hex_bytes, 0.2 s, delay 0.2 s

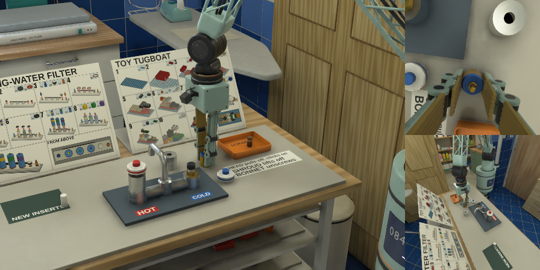R 17 841 1562, 0 100 0, -48 0 88, 33. Camera 886, 0 44 90, 100 -1 0

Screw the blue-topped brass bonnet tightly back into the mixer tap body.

87B783665800800800DD3
